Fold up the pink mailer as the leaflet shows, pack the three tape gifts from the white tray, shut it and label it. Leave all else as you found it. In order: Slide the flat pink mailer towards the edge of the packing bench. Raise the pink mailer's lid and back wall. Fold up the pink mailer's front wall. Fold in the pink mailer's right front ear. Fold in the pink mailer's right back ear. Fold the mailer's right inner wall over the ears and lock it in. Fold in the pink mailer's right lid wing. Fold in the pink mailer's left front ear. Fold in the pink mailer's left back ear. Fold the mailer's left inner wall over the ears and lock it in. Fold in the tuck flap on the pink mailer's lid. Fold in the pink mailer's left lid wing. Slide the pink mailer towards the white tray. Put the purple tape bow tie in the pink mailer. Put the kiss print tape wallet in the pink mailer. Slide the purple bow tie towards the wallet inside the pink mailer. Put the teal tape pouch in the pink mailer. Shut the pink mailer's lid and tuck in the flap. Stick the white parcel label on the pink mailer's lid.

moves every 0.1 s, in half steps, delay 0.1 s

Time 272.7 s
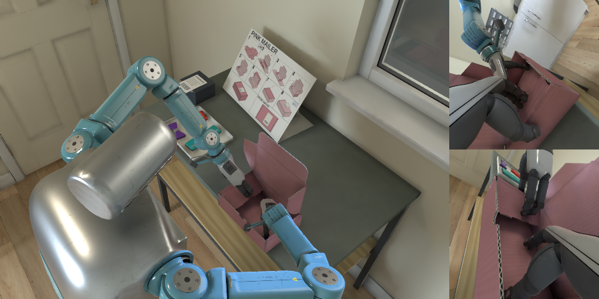C548 R533790428501600503502497600096t516492623i521602625m504603626e552717337 L512779456530594518438505578050t515484625i521416626m504422625e440683490

Rm500498501 L503516510504500499500t500493499i500505500m500502500
L504520512504498499500
L504520512506498499500t500494499m500502500
L506518511507500495500t500495500i500505500m500503500
L506516511509500491500t500496500
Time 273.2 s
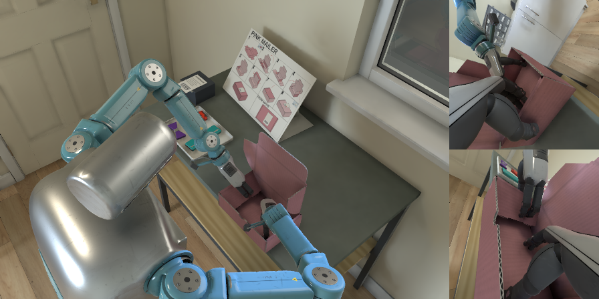C548 R533790428501600503502497600096t516492623i521602625m504603626e552717338 L513782458531592522438503578043t515479624i521419626m504423625e441686490

Rm500498500 L504516512509500491500t500496500i500505500m500503500
L502514512509500491500t500496499i500505499m500503499
L502512512509498491500t500496499i499505499
L504508512507500491500t500496500m500503500
L503506510507500493500
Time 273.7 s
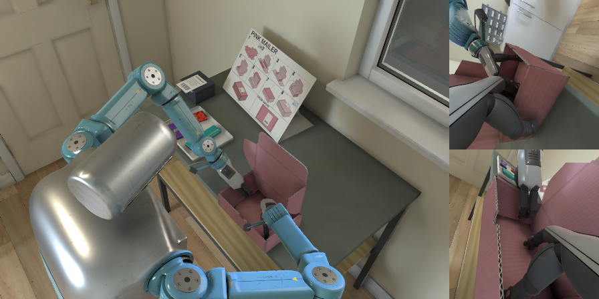C548 R533790428501600502502498600096t516492623i521602625m504604625e552716338 L514785460539587528438503578034t516474623i521423625m504427624e439690492

L502504512507500493500t500498500i500503500
L502502510t500498500i500504500m500503500
Rm500498501 L502500510t500497500i500505500
L502500510t500496499i500506499m500504499
L501500508t500495499i500506499m500505499
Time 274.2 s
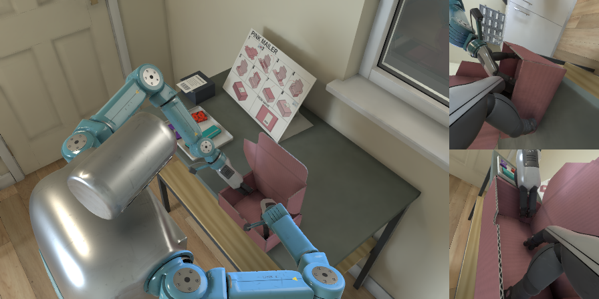C548 R533790428501600502502498600096t516492623i521602625m504604625e552716338 L514785462543585531439502579028t516471624i521425625m504429625e437693493

L501500506t500495498i500507499m500505499
Rm500498502 Lt500495499
R500500502500500500500 L500502500t500495499i500506499m500504499
Lt500494499i500507499m500505499
Rt500499501 L500500500t501492498i500507499m500505499
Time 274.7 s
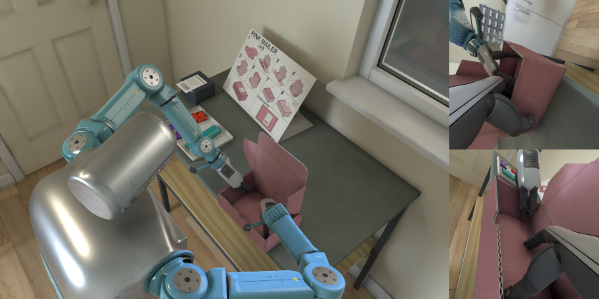C548 R533790428501600503502497600094t517494623i521602625m504603626e552716338 L514785463543585531438502579021t515467623i521430625m504432625e437693493

Rt499497501 Lt501490497i500507499
Rt499497501m500500499 Lt501488497i500508499m501505499
R502504498t499498500 Lt501487496i499509498m501506498
Lt501486496i499510498
Lt501485495i499511497m500507498
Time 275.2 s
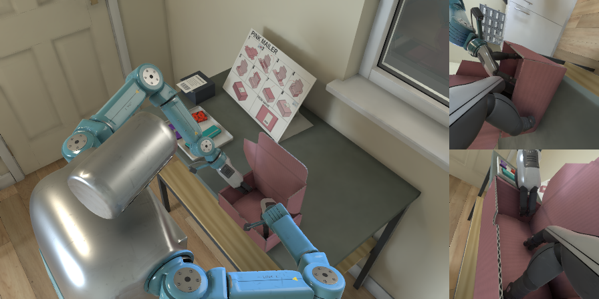C548 R533790428501600503502497600096t516491624i521602625m504603626e552717338 L514785463543585531438502579019t516466623i521431625m504433625e437692493

Rt499498500 L500500502t502484495i500511497m500508498
L501498504
Rm500501500 L503496504
hold
R500502498 L502496502503500495500t501482493i499513497m500508497
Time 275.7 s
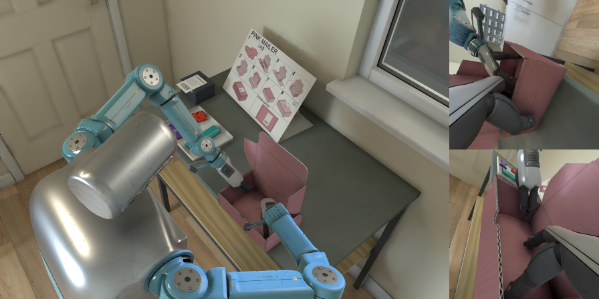C548 R533790428501600503502497600096t515490624i521602625m504604625e552716338 L514785463543585531438502579018t516466623i521432625m504434625e436692493

L500498502505500493500t502479492i499515496m500509497
L500498500505500493500t502478491i499516496m500510497
L502500500505500493500t502477490i499516495m500511496
L502500500507500493500t503475490i499517495
Rm500499501 L500498500507500493500
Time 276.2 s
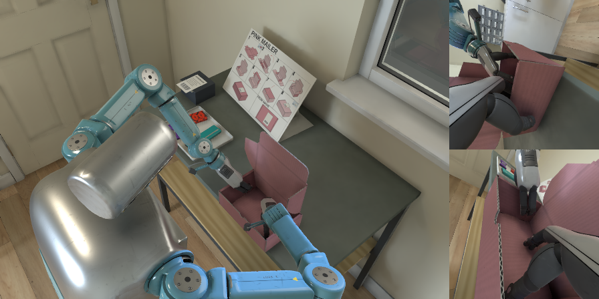C548 R533790428501600503502497600096t515490624i521602625m504605625e552717338 L515785464547581534439502579017t516466623i521433625m504435626e435694494

L500498500
Rm501498500
Rm501498500 L502500500500498498500
hold
hold
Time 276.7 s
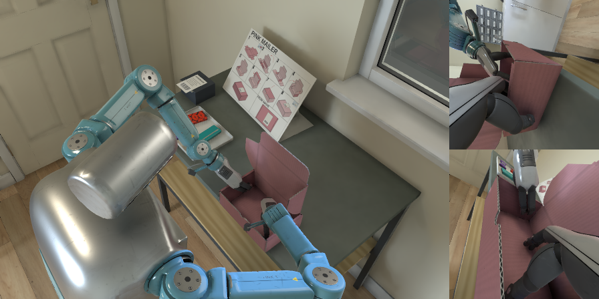C548 R533790428501600503502497600096t515489623i521602625m504604625e552717337 L515784464550579537438502579011t516463623i521437624m504438625e435695494

Rt500501500 Lt502478490i500511496
Rt500502500 Lt502477490i500512496m501509497
hold
Rt500502500m502501501
Rt501502500 Lt502479491m500509497
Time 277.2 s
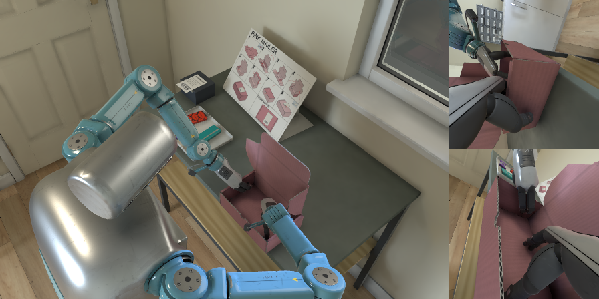C548 R533790428501600503502497600096t515490623i521602625m504602625e552717337 L515784464550579537438502579004t516459622i521441623m504440624e435695494

Rt501502500
Rt501500501 L502502498503502495500e489514506
Rt500499501 L500506498508504489500e481528509
Rt500499500m501501500 L500508498510502486500e481536507
Rt500499500m500501500 L500508498510502488500e484536504
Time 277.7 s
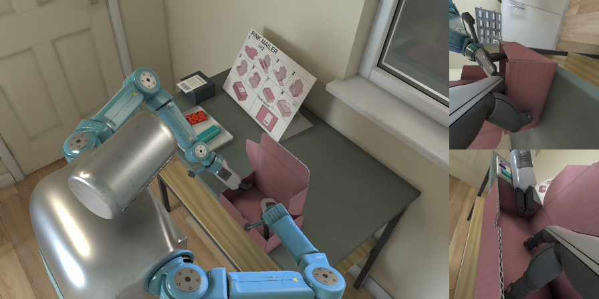C548 R533790428501600503502497600096t515491624i521602625m505603626e552717337 L515785464554575539440502580004t516459622i521440624m504440625e433698495

Rt500498500 L500508500507502493500t502482492i499509497e486528504
L498510500t502487495i500505499m501507497e492522501
Rt501499500 L498514500t502484493i500507498m501508496e492520501
L498516500t503482492i500509497m501509496e494520501
L498520500t504479490i499511496m500511495
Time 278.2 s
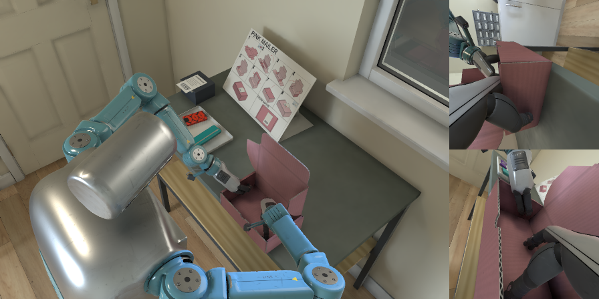C548 R533790428501600502502497600096t515490624i521602625m505604626e552716338 L515786464558570541440502580004t515459622i521440624m504440625e429704496

Rm500501500 L498522500
L498526500t504480491i499513496m500510496
Rm499500500 L498528502
L498528502
hold
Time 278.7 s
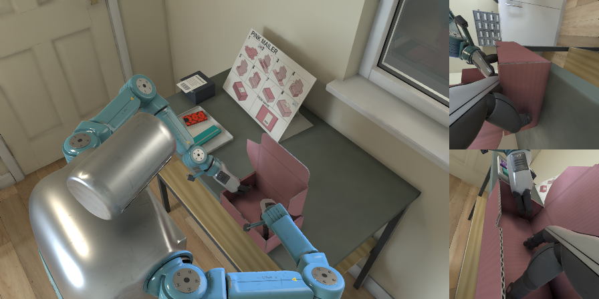C548 R533790428501600502502498600096t515490624i521602625m504605626e552717338 L515786463558570541440503580004t513459622i520441624m504440625e429706496

hold
L498530502t503489496i500506498m501505498
Rt502499500 L498532502t501500500i500501500m500501500
Rm500499499 L498532502t500501500i500499500m500499500
L497530505t501501500i500498500m500498500
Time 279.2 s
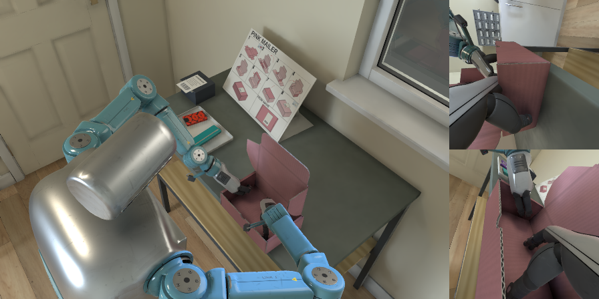C548 R533790428501600502502498600096t515490624i521602625m504605625e552717338 L515787463557571540440503580006t512461623i520441624m504440625e429706496

Lt501500500i500497500m500497500
L497522505t501501500i500497500m500497500
Rm500500501 L498510502t502512501i500490501m500491500
L498494500t503516501i501491501
L496478499t502512501i501494501
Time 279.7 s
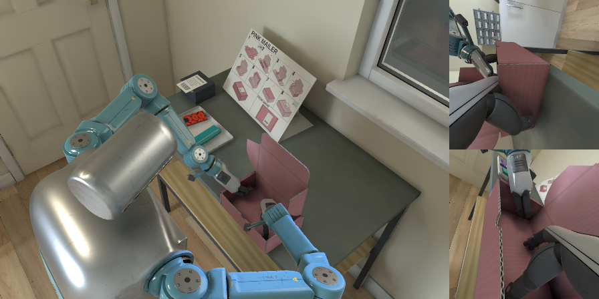C548 R533790428501600502502498600096t516489624i521602625m504603625e552717338 L515787463556573540440502580019t513468623i520433625m504433625e430705496

Rt500501500 L493466495e484486504
Rm500501500 L493462491
Rt499500500 L493468491
L495482495
hold
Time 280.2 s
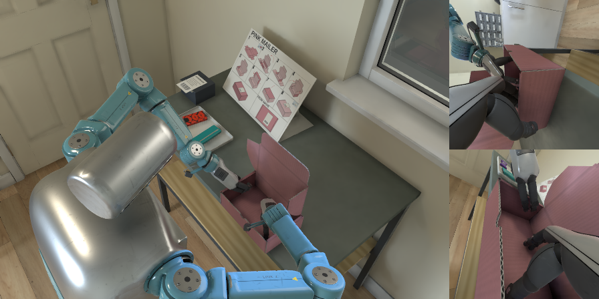C548 R533790428501600502502498600096t516490624i521602625m504604625e552716338 L513779462558571541440502580032t515477624i521430625m504429625e427700497

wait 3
Rt500501500
Rm501500500
hold
hold
Rt499500500 L493476495t500503500i500497500m500497500e488488504
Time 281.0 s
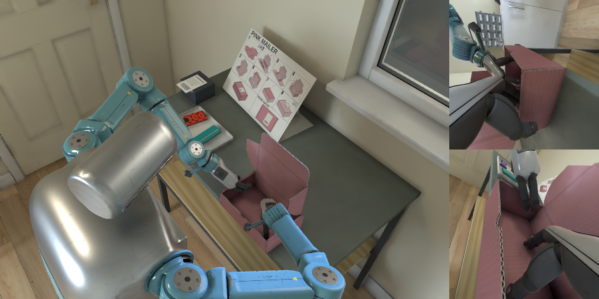C548 R533790428501600502502498600096t515490624i521602625m504604625e552716338 L513779462558571541440502580032t515477624i521430625m504429625e427700497

L486452490498500500500t500509500i500491500m500491500e481470505
Rt500501500m500499500 L483440493494498501500
Rm499499500 L483442497486498502500
Rt500502500 L485452506476498504500
Rt500503500 L488462514464498505500
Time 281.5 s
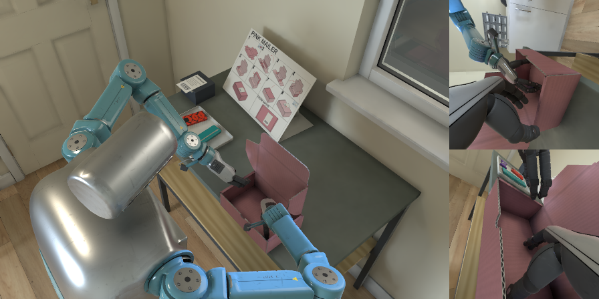C548 R533790428501600502502498600096t515490623i521602625m505604625e552716338 L510768460557573538440505580049t515485624i521421625m504421625e422692498

Rt501505500 L489464520457496509500
L489462522451496510500
L489460522449496508500
L488462524449496508500
L488462524449496510500
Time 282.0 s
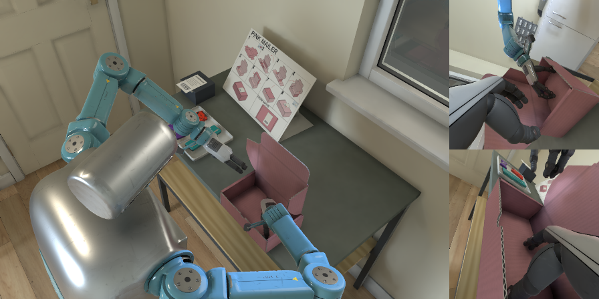C548 R533790428501600502502498600094t515494623i521602625m504604625e552716338 L506758463551586508436531570050t515486624i521421625m504421625e409687499

L487462522449496510500e476500500
Rt500501501 L487462522449496508500e474514502
L488464524449496508500e480526503
L498466525449496510500e490532503
L510468525449496510500
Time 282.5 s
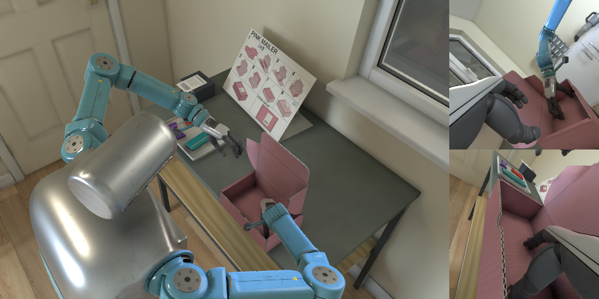C548 R533790428501600502502498600094t516494624i521602625m504604625e552716338 L503747468544584468430554547050t515486624i521421625m504421625e403689499

L527472528449494510500
L539474530449494508500
L547476529449496508500
L551476529451496508500
Rt501501500 L551478527455496509500
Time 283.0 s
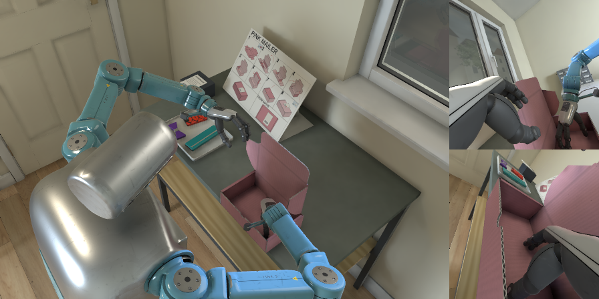C548 R533790428501600502502498600094t515494624i521602625m504604625e552716338 L510738475539564434424563515050t515486624i521421625m504421625e411695500

Rm500501500 L546482521459496508500
L543486505466496505500
L543490487476496504500
Rm501500500 L543494465488498502500
L543500453
